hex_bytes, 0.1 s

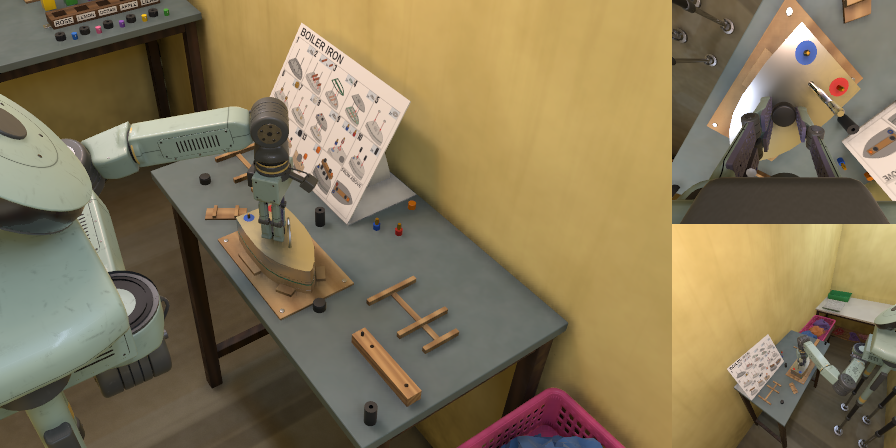R -116 934 1040, 0 100 1, 29 -1 96, 30. Base. Camera 1023, 0 67 75, 100 0 0

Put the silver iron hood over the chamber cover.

7FF800809800800800AA4800800800
